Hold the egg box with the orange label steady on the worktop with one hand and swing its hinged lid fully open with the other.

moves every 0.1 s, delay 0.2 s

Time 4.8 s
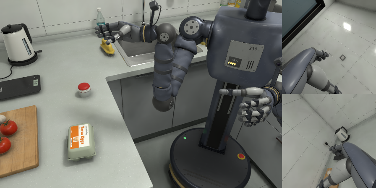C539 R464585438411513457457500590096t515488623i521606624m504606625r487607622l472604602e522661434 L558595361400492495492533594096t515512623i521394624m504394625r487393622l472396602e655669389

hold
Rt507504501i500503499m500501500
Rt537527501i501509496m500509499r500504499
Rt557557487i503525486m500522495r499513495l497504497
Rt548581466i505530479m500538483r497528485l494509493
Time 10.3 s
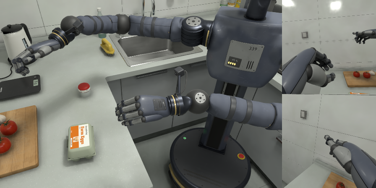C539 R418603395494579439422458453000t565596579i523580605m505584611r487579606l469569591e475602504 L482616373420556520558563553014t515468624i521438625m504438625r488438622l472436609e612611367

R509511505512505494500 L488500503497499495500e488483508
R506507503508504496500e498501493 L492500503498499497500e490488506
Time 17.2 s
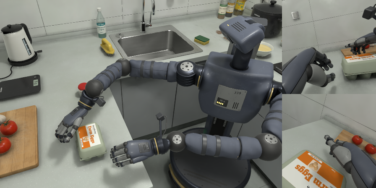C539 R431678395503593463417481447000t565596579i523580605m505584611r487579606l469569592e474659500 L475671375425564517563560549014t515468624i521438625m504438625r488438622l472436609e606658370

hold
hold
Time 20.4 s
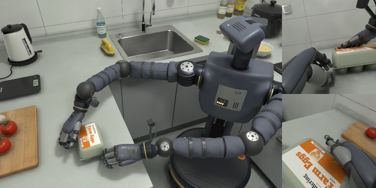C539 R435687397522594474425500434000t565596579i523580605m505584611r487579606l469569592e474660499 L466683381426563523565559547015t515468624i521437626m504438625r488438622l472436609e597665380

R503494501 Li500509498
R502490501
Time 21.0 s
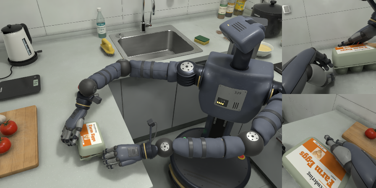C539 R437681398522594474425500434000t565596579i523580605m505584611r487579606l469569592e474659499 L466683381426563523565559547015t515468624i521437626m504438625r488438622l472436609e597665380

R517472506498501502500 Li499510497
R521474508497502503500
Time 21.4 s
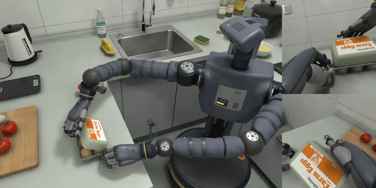C539 R444669400519594472424496435000t565596579i523580605m505584611r487579606l469569592e474657502 L465683381426563523565559547014t515468624i521438626m504438625r488438622l472436609e597665380

R529485511497502503500
R531490512496501503500
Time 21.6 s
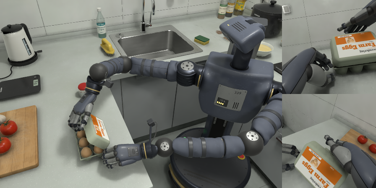C539 R448665402517594470423493436000t565596579i523580605m505584611r487579606l469569592e475656504 L465683381426563523565559547014t515468624i520438626m504438625r488438622l472436609e596665380

R532496512496501504500 Li500510496
R533501512497502504500
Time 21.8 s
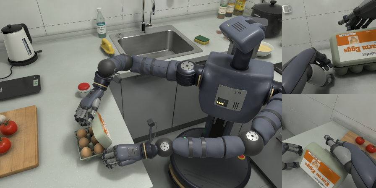C539 R454662404513594467422489438000t565596579i523580605m505584611r487579606l469569592e476655508 L465683381426563523565559547014t515468624i521438626m504438625r488438622l472436609e596665380

R532506511497502503500 Li500511496
R530510511497501503500 Li499511497
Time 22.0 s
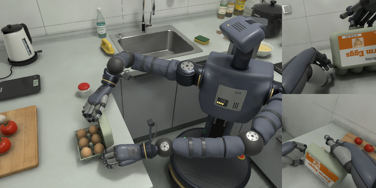C539 R461660407510593464422485439000t565596579i523580605m505584611r487579606l469569592e478654513 L465683381426563523565559547014t515468624i521438626m504438625r488438622l472436609e596665380

R524510509498501502500e507499516
R515508506499501501500
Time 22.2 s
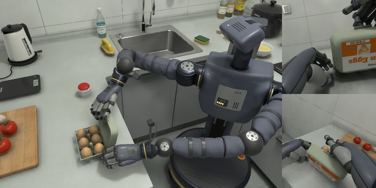C539 R469661409506592462422481441000t565596579i523580605m505584611r487579606l469569592e480653518 L465683381426563523565559547014t515468624i522438625m504438625r488438622l472436609e596665380

R507505502
hold
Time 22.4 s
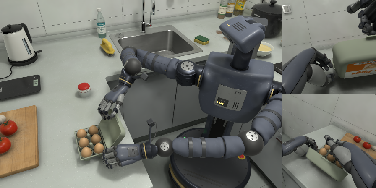C539 R474664412504591460421478442000t565596579i523580605m505584611r487579606l469569592e482652522 L465683381426563523565559547014t515468624i521439625m504438625r488438622l472436609e596665380

hold
R499500500
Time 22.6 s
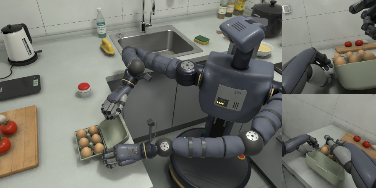C539 R476665412503591459421477443000t565596579i523580605m505584611r487579606l469569592e483652523 L465682381426563523565559547014t515468624i521439625m504438625r488438622l472436609e596665380

hold
hold
hold
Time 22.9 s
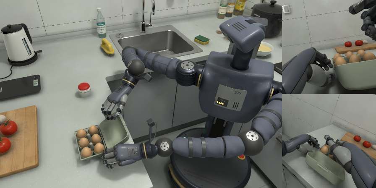C539 R476665412504591460421478442000t565596579i523580605m505584611r487579606l469569592e483652523 L465682381426563523565559547014t515468624i521439625m504438625r488438622l472436609e596665380

R498500500
hold
hold
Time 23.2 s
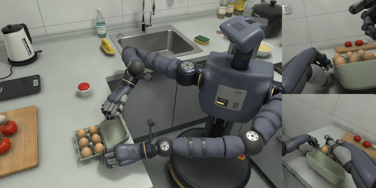C539 R476665412504591460421478442000t565596579i523580605m505584611r487579606l469569592e483652523 L465682381426563523565559547014t515468624i521439625m504438625r488438622l472436609e596665380

hold
R499500500 L499503502t500509500i499501498m500492500r500491500l500491500
R498498501 L500501502t500513500i499494498m500487500r500490500l500487500
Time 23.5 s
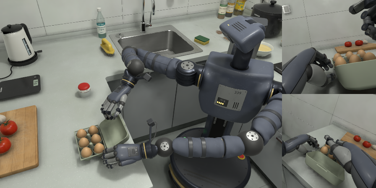C539 R476665412504591460421478442000t565596579i523580605m505584611r487579606l469569592e483652523 L465682381426563523565559547014t515468624i521439625m504438625r488438622l472436609e596665380

R496493503 L500498500i499492498r500490500
R494487506 L502493497i500491500r500494500
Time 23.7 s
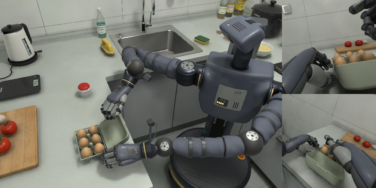C539 R476665412504591460421478442000t565596579i523580605m505584611r487579606l469569592e483652523 L465683381426564523566559547021t515472624i521438625m504434625r487433622l472431610e596664380

R491482510 L507487492i501492502
R488479514 L512483488
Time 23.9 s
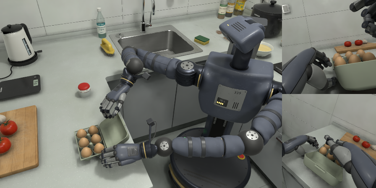C539 R474662414504591460421478442000t565596579i523580605m505584611r487579606l469569592e483652523 L465681381427564523566559547036t515480624i520431623m504426625r487426622l472424609e597663379

R485479517 L519476485
R484479519 L526471486e524471478
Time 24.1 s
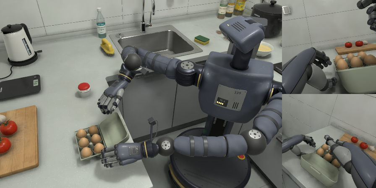C539 R472658416504591460421478442000t565596579i523580605m505584611r487579606l469569592e483652524 L467679379427564523566559547039t515480624i521427625m504426625r487425622l472424609e598661378

R486482518 L529468486e530470478
R489487514e505500508 L528469488e528472482
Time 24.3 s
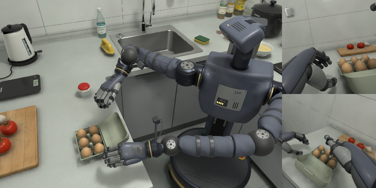C539 R468654420504591460421478442000t565596579i523580605m505584611r487579606l469569592e485652526 L472673376427564523566559547040t515480624i521426625m504425625r487425622l472424609e601657374

R493492508e503501504 L521477492e519476489
R496497504e501502501 L512488495e511484495
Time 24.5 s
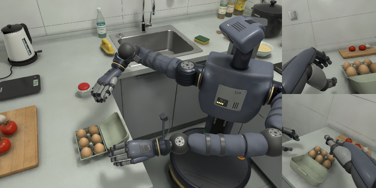C539 R465650423504591459421478442000t565596579i523580605m505584611r487579606l469569592e486652528 L478666373426564523566559547040t515480624i521426625m504425625r487425622l472424609e608651369

R498499502500500500500e500501501 L505495498e505493498
Le501499499
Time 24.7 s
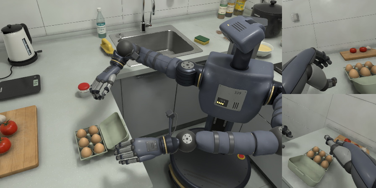C539 R464649425504591460421478442000t565596579i523580605m505584611r487579606l469569592e486652528 L483661371427564523566559547040t515480624i521426625m504425625r487425622l472424609e614644366

L500500500
hold
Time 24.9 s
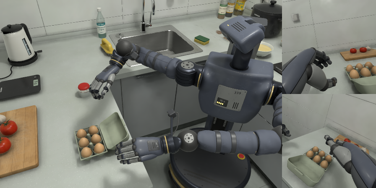C539 R464649425504591459421478442000t565596579i523580605m505584611r487579606l469569592e486652529 L483661371427564523566559547040t515480624i521426625m504425625r487425622l472424609e614644366

hold
hold
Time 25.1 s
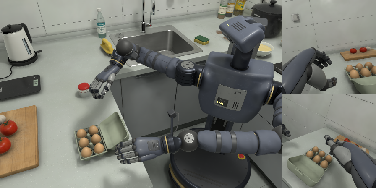C539 R464649425504591459421478442000t565596579i523580605m505584611r487579606l469569592e487652529 L483661371427564523566559547040t515480624i521426625m504425625r487425622l472424609e614644366

R501500500
hold
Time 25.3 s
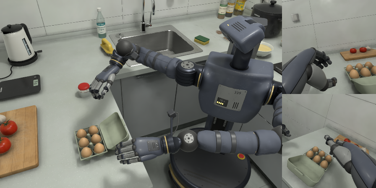C539 R464649425504591459421478442000t565596579i523580605m505584611r487579606l469569592e487652529 L483661371427564523566559547040t515480624i521426625m504425625r487425622l472424609e614644366

R501500500
hold
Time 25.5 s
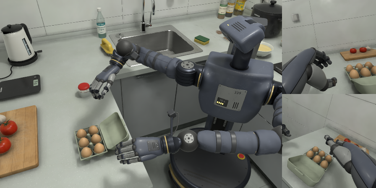C539 R464649425504591459421478442000t565596579i523580605m505584611r487579606l469569592e487652529 L483661371427564523566559547040t515480624i521426625m504425625r487425622l472424609e614644366

hold
hold
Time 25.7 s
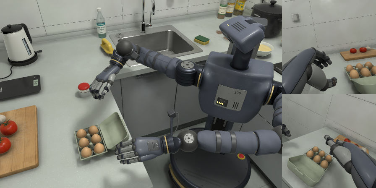C539 R464649425504591459421478442000t565596579i523580605m505584611r487579606l469569592e487652529 L483661371427564523566559547040t515480624i521426625m504425625r487425622l472424609e614644366

done
